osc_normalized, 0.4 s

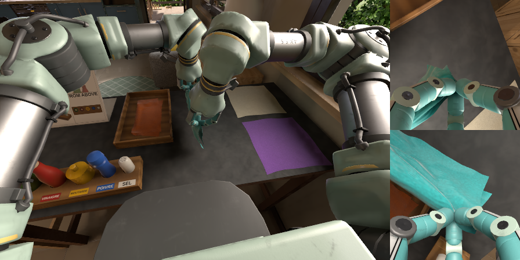R 411 -81 171, 25 14 -96, -97 4 -25, 2, tips 0 -10 147, 8 3 146, -8 3 146. L 621 -83 171, 45 -6 -89, 89 -1 45, 2, tips 0 9 146, 8 -3 146, -9 -4 147. Base. Head -10 48. Camera 104 -15 484, 65 -12 -75, -17 -98 0

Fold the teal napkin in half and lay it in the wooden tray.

[0.159, 0.081, 0.054, -0.011, -0.029, -0.009, 1.00, 0.000, 0.000, 0.000, 0.000, 0.000, 0.000, 0.000, 0.000, 0.000, 0.157, 0.074, 0.056, -0.039, -0.042, 0.019, 1.00, 0.000, 0.000, 0.000, 0.000, 0.000, 0.000, 0.000, 0.000, 0.000, 0.000, 0.000, 0.000, 0.000, 0.000]
